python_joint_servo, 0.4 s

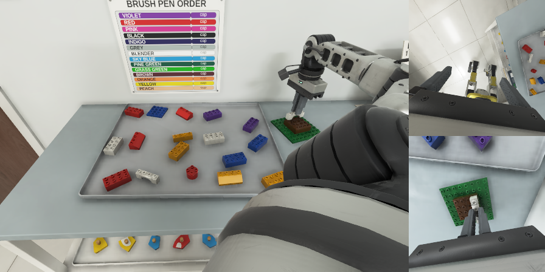R joints 115 107 -111 62 -98 89 -100, 184 -726 65, 0 0 -100, 83 -56 0, 9. L joints 152 31 -121 92 -40 97 -130, 374 153 388, 0 0 -100, 0 -100 0, 110. Torso joints 343. Base. Head -53 41. Camera 91 -68 445, 46 -61 -65, -80 -60 0
right.servo_j([2.000, 1.868, -1.938, 1.083, -1.704, 1.554, -1.742])
right.gripper.move(0.009)
left.servo_j([2.661, 0.542, -2.109, 1.614, -0.690, 1.694, -2.273])
left.gripper.move(0.110)
torso.move(0.343)
base.move(0.000, 0.000, 0.000)
head.move(-0.928, 0.709)

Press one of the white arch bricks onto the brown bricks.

right.servo_j([1.999, 1.868, -1.943, 1.083, -1.701, 1.549, -1.742])
right.gripper.move(0.008)
head.move(-0.927, 0.708)
